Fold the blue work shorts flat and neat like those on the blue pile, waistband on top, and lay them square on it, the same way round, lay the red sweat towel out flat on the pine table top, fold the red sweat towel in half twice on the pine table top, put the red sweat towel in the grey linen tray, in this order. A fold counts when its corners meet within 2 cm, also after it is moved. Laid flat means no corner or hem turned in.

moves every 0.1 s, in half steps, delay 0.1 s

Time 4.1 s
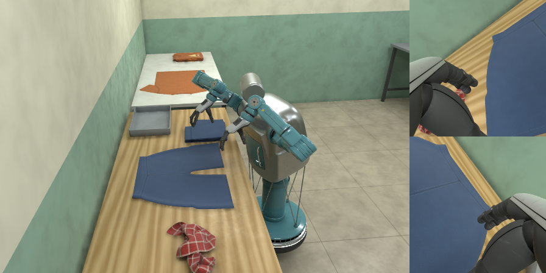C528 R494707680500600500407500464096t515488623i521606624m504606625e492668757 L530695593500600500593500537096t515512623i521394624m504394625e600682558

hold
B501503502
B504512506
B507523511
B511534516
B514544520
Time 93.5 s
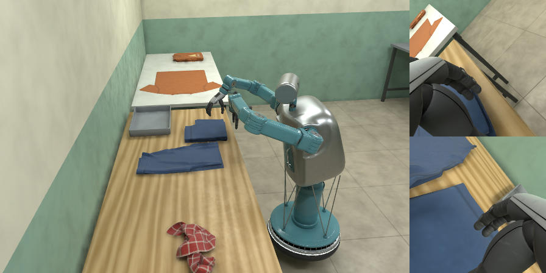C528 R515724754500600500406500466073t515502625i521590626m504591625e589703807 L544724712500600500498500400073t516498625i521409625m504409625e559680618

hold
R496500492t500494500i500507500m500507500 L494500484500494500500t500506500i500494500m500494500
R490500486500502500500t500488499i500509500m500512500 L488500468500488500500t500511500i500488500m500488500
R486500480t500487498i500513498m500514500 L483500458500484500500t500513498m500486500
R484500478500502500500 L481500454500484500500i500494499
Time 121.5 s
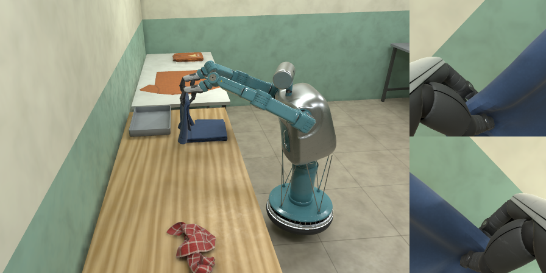C528 R467684754463593497408462493003t515533625i521550626m508551625e558679800 L470685706462593497592538506003t515466624i521448626m501449626e573669674

B490452500
B492459500
B493468500
B495478500
B497488500
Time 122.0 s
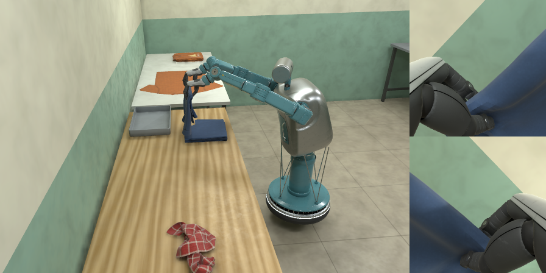C528 R470684775462593497408462493003t515533625i521550626m508551625e561679821 L473684727462593497592538506003t515466624i521448626m501449626e576669695

hold
hold
hold
hold
hold
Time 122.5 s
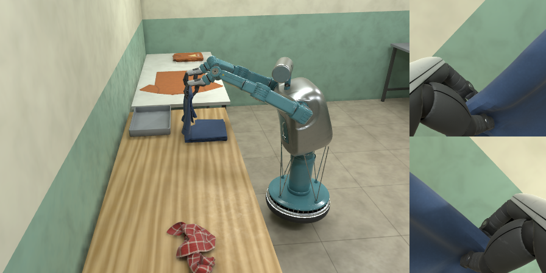C528 R470684776463593497408462493003t515533625i521550626m508551625e561679822 L473685727462593497592538506003t515466624i521448626m501449626e576669696

hold
hold
hold
hold
hold
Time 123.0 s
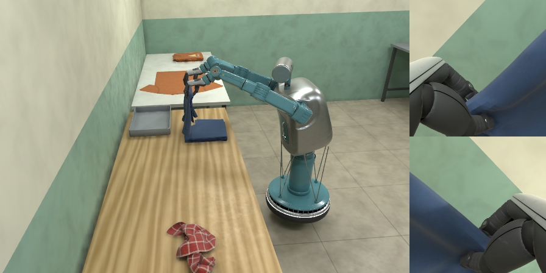C528 R470684776463593497408462493003t515533625i521550626m508551625e561679822 L473685727462593497592538506003t515466624i521448626m501449626e576669696

R494498498500500504500 L494498498500500504500
R488498496500502508500 L486498498500502508500
R486500496500502510500 L480498496500502510500
R484498496498502510500 L480498496500502510500
R482498496498502512500 L480500496498502512500
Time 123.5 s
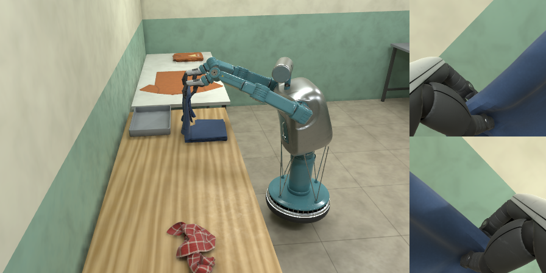C528 R467684775457590498410457495003t515533625i521550626m508551625e561680821 L469684727456590498590544505003t515466624i521448626m501449626e575671696

R480500496500500514500 L476500496498502514500
R478502496500500514500 L474500498500500514500
R476502500498502514500 L474502500500500514500
R476504498498500516500 L474504498500500516500
R474506498500500518500 L474506498500500518500
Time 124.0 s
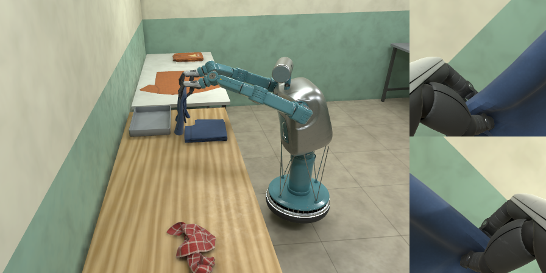C528 R460685774445584497417445496003t515533625i521550626m508551625e560683820 L462685726445584497583555504003t515466624i521448626m501449626e573674697

R480508500500500516500 L480508498498500516500
R490510500500500510500 L490510500498500510500
R502514500500500506500 L502512500500500506500
R512516500500500504500 L512518500500500504500
R520520502 L520520500e512484472
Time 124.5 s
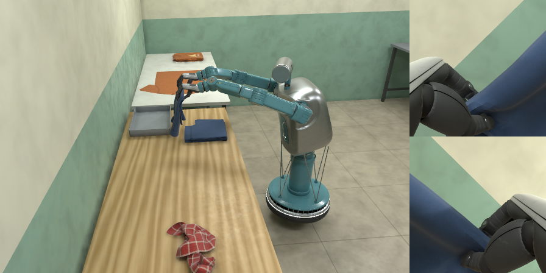C528 R458688774438578497422438496003t515533625i521550626m508551625e559687824 L460688726438578497578562504003t515466624i521448626m501449626e573675694

R524520504498500502500 L526520502500500502500e512480474
R528518502498500502500 L530516502
R532514502500500502500 L532514500500500502500
R532512502502500502500e504500532 L532512502500500502500
R532512502500500502500 L532512502500500502500
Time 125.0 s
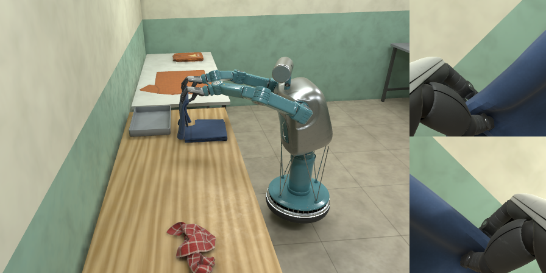C528 R465693774436577497423436496003t515533625i521550626m508551625e559689833 L468693726436577497577564504003t515466624i521448626m501449626e577671686

R530514502500500502500 L530516502500500502500
R528520502500500502500 L528518502500500502500
R526524502500500502500 L526522502
R524524502 L526524500500500502500
R522522502500500502500 L524524502e508498484
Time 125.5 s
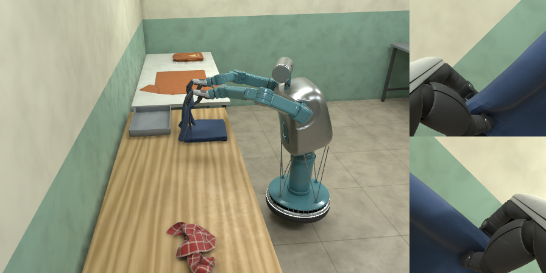C528 R473698775435576497424435496003t515533625i521550626m508551625e559692840 L475698727434575497575566504003t515466624i521448626m501449626e579671679

R522522502 L520522500
R520520502 L520520502
R518518502 L518520502500500502500
R516518500500500502500 L516516500
R516516500 L514516500
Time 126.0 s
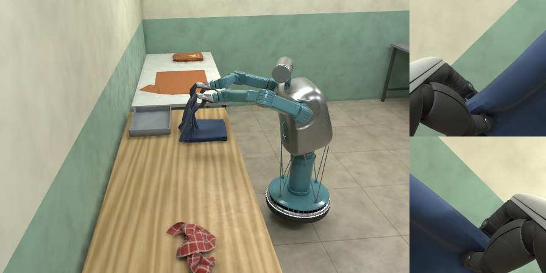C528 R478704775434575497425434496003t515533625i521550626m508551625e560695844 L480704727433574497574567504003t515466624i521448626m501449626e580672676

R512514502e502500508 L514514502
R510512502 L512512502
L506506500
hold
hold
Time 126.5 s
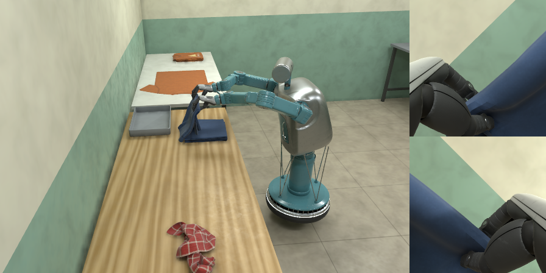C528 R480706776434575497425433497003t515533625i521550626m508551625e560696845 L482706728433574497574567504003t515466624i521448626m501449626e580673675

hold
hold
R502500498
L500500498
hold
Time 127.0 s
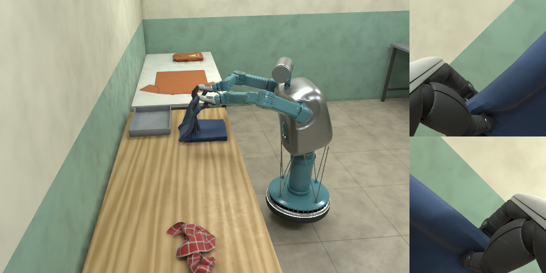C528 R480706775434575497425433496003t515533625i521550626m508551625e560696845 L482706727433575497574567504003t515466624i521448626m501449626e580673675

hold
R500498500
hold
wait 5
R496504500 L496502500
R492508500 L492508500
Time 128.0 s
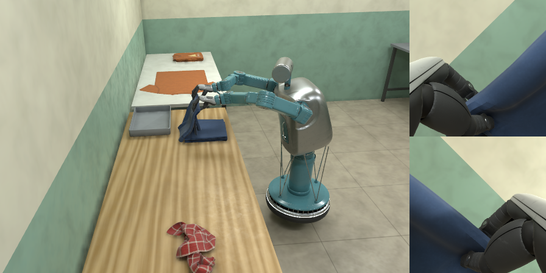C528 R480706775434575497425433496003t515533625i521550626m508551625e560696845 L482706727433575497574567504003t515466624i521448626m501449626e580673675

R490512500 L490512500
R492512500500500502500 L492512500
R496512500 L496512500e496504504
R500512500 L500512500e498502502
R510512500 L510512500500500502500e498504498
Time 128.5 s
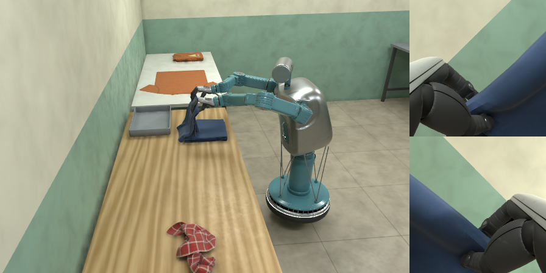C528 R478709775433574497426433496003t515533625i521550626m508551625e560698844 L480710727433575497574567504003t515466624i521448626m501449626e578675676

R520514502500500502500 L520514500e502502492
R530514504 L530512502500500504500e504502488
R534516502500500502500 L534516502e506502486
R534518502500500502500 L536520502e506500488
R534522502500500502500 L534522502498500502500
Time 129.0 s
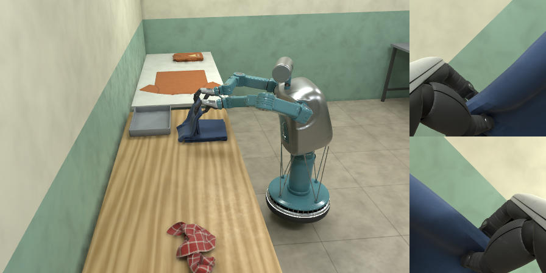C528 R485714776432573497427432496003t515533625i521550626m508551625e560700848 L487714728432573497573568504003t515466624i521448626m501449626e580675672

R536522502 L534520502
R536526502500500502500 L536526502500500502500
R534528502e504510512 L536528502
R536530502500500502500e504510510 L536530502500500502500
R538530504500500504500 L538530502500500504500
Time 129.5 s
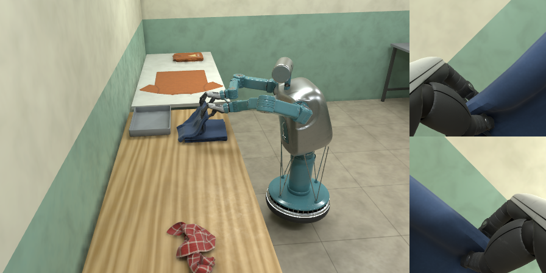C528 R494720776431572496428430496003t515533625i521550626m508551625e562704852 L497720728430572497572570503003t515466624i521448626m501448626e580678670

R538532502500500504500 L538532502500498504500e496510498
R536532502500500504500 L536532502500498504500e492508502
R536530502500500504500 L536530502500500504500
R536530502500500504500 L536530502498500504500
R534530502500500504500 L534530502498500504500
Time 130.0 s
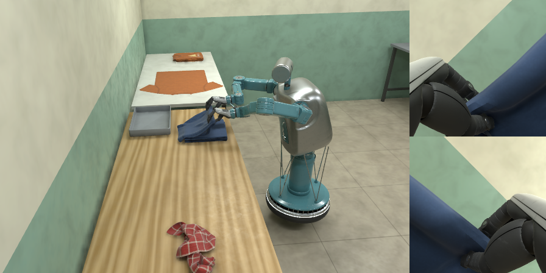C528 R504729777428569496431428497003t515533625i521550626m508551625e562710853 L507729729427569497569573504003t515466624i521448626m501448626e578681669

R530528504500500504500e502514500 L530530504
R530526502500500504500e502512500 L530526502500500502500
R528524502e502514498 L528524500500500504500
R526524502500500502500e502518498 L526522502
R524522500500500504500e500516498 L524522502500500502500e492526500
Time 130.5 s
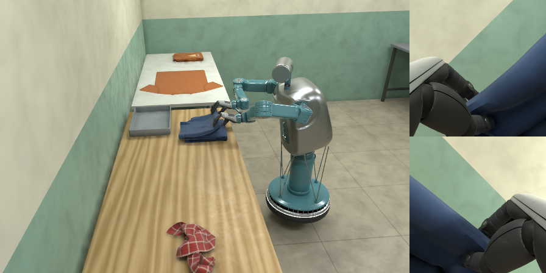C528 R513736778426567496433426497003t515533625i521550626m508551625e563714854 L515736730425566496566575503003t515466624i521448626m501448626e576686670

R522520502 L522520500e494536492
R520518500500500502500 L520518500500500502500
R518514502 L518516502500500504500
R518514502500500502500 L516514502
R514512502 L514512500
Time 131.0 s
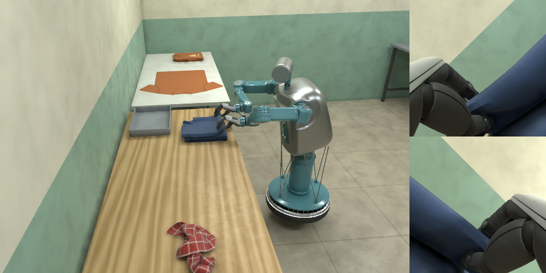C528 R518741778424565496435424497003t515533625i521550626m508551625e563718853 L520741730424565496564576503003t515466624i521448626m501448626e574693670

R508506500 L508506500
hold
hold
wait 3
R504502500 L504502500
R508504500 L508504500
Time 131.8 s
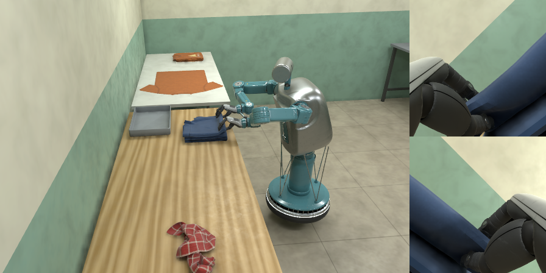C528 R519742778424565496436424497003t515533625i521550626m508551625e563719853 L522742730424565496564576503003t515466624i521448626m501448626e574694670

R510504500 L510504500m504512494
R510504500 L510504500
R508504502 L510504500
R506504502
L504502500
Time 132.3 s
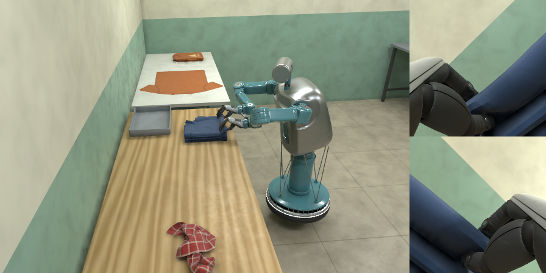C528 R522743779424565496436424497003t515533625i521550626m508551625e563720853 L524743730424564496564576503003t516466624i521448626m506448627e574695670

hold
L500500500
hold
Rt503532487i497478489
R500498500t502523492i499487494m497496497 Lt502478492i499514494m498506496
Rt501504498i500506500m496510500 L498498500t500497498i500496499m498491499
R498496500t500491500i499518501m498515500 L498496500t499510500i500484500m498487499
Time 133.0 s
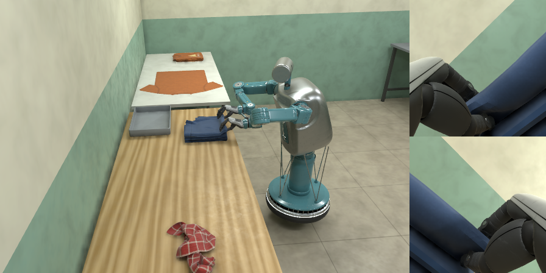C528 R522743779424565496436424497004t515533625i523550626m507552625e563720853 L524743730424565496564576503004t516466624i521447626m505447626e574695670

R498494500t500489500i498520501m498518500 L498496500t499513500i500482500m499483499
R496494500t500488500i498518499m499513500 L496494500t499514500i500483498m500487499
R496496500t500495500i499507499m499506500 L496494500i500493499m500493500
R496496500t500499500i500501499 L496496500t500505500i500499500m500499500
R498496500 L498498500
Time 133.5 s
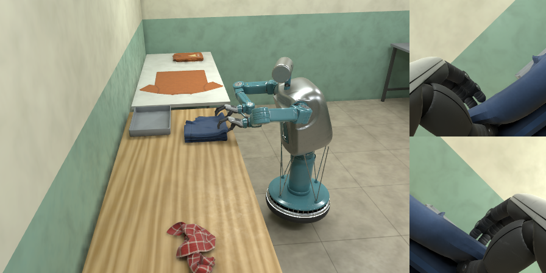C528 R521742779424565496436424497036t515521624i521572626m504571625e563719853 L523742730424565496564576503036t515479624i521427625m504428625e574694670

L500498500
R502498500 L502498500
R506498500e498494496 L508500500t500500501
R512500500e498494496 L512500500t500499501
R518500500 L518500500t500498501
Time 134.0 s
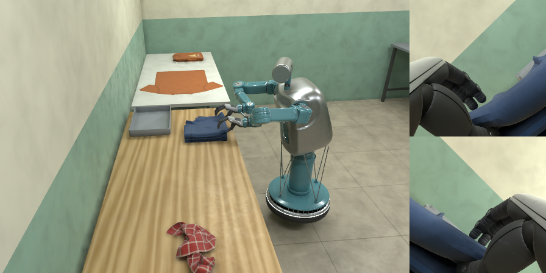C528 R522742779424565496436424497035t515522625i521571625m504571625e563718853 L524742730424565496564576503036t515480624i521429626m504429625e574694670

R522500502500500496500 L522500502500500498500t500498500e498494506
R526500502 L524500502500500496500
R528500502500500496500 L526498502500500494500
R530500502500500494500 L530498502500500494500
R528498502502500494500 L530500502500500496500t500499500
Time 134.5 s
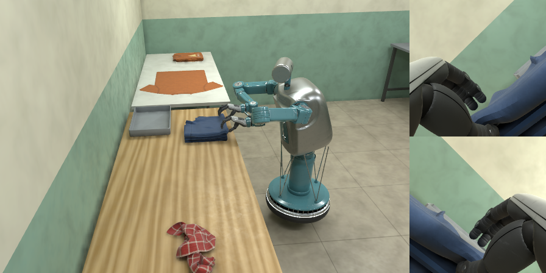C528 R528742779426567496433426497035t515522625i521571625m504571625e563720853 L531742731426567497567574503034t515478625i521429626m504429625e574693670

R526498500502500496500 L526500502500498496500
R524498500500500496500e496496492 L524498500500498494500e500494506
R520494502500500494500 L520494502500500492500
R514490502500502490500 L514490502500500492500
R508484500500502486500 L506484502500500488500
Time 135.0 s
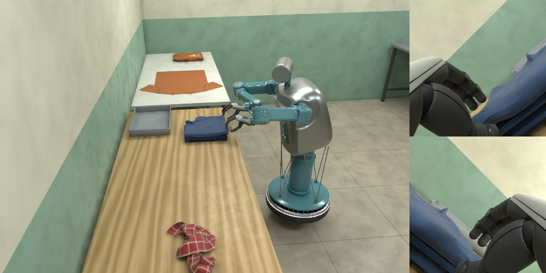C528 R535741780429571496429429496034t515522625i521571625m504571625e562719851 L537741731430571496571570503033t515477625i521429626m504429625e574692670

R502476500500500482500 L500476500500500482500
R498466500502500480500 L500466500502500480500
R496460500502500478500 L498460500502500478500
R494458500502500476500e498464504 L494458498500500476500e530456476
R492458500500500474500e500460504 L492456498500500474500
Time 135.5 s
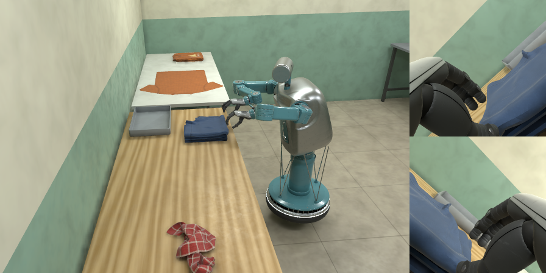C528 R536733780444583497418444496034t515522625i521571625m504571625e562712852 L538733731443582497582557504033t515477625i521429626m504429625e581683664

R492460500500500474500e500456504 L492458500502500474500
R492464500500500478500e502452504 L492466500502500478500
R494478500500500486500e502468504 L494480500500500486500
hold
hold
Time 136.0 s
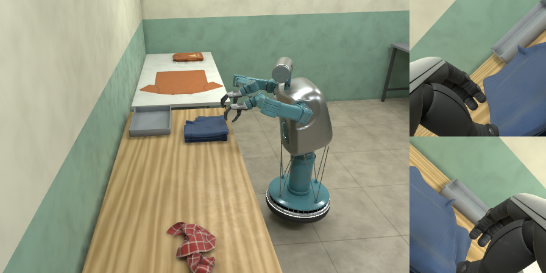C528 R534725780460592498409460496034t515522625i521571625m504571625e562703853 L537725731460591498591541505033t515477625i521429626m504429625e585677662

hold
hold
B501501500
B505506500
B514514500
B524524500
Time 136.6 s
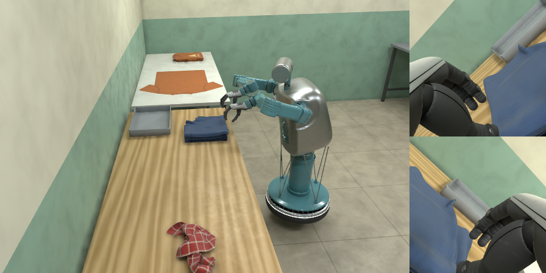C528 R532725777459591497409459496034t515522625i521571625m504571625e559704850 L535725729459591497591541505033t515477625i521429626m504429625e583677659

B533532500
B538537500
B541540500
B541540499
B539538499
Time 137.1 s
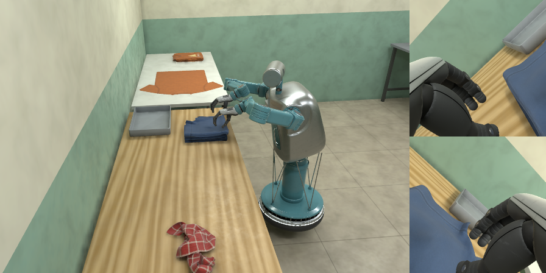C528 R512725755460591498409460496034t515522625i521571625m504571625e540704828 L515725706459591498591541505033t515477625i521429626m504429625e563677637

B534533500
B527526500
B518517500
B507507500
hold
